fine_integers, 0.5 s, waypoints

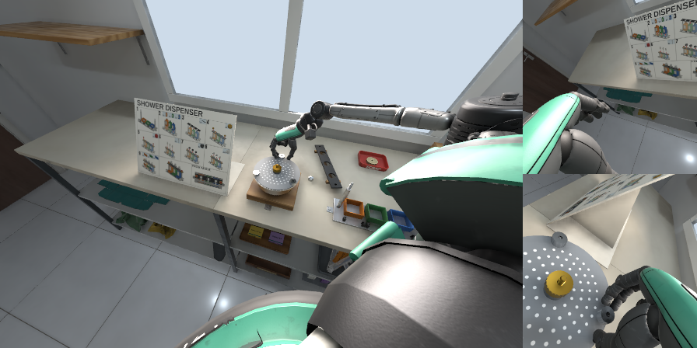R 478 -396 109, -1 -1 -100, 78 63 -1, 32, tips 15 23 125, 24 71 125, 7 70 125, -10 40 66, -21 39 60. L 380 196 391, 0 0 -100, -100 0 0, 96, tips 15 12 123, 21 -106 124, 4 -106 125, -13 -107 122, -28 -104 102. Base. Head -32 45. Camera 82 -43 553, 58 -37 -73, -53 -85 2
47832,-39646,10902,-13528,-28301,209,3248,1543,2280,12459,2369,7056,12539,654,6999,12545,-954,3997,6581,-2136,3927,5951,37999,19608,39095,-22213,22209,-15,9600,1511,1200,12309,2106,-10570,12422,399,-10625,12528,-1252,-10686,12156,-2814,-10441,10219,0,0,0,-5565,7848

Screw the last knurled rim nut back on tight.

47926,-39621,10970,2453,-31299,252,3256,1525,2239,12460,2415,7104,12543,652,7010,12546,-956,3986,6575,-2133,3918,5929,38040,19633,39114,-22216,22211,-7,9600,1511,1200,12309,2106,-10570,12422,399,-10625,12528,-1252,-10686,12156,-2814,-10441,10220,0,-3,-2,-5570,7841
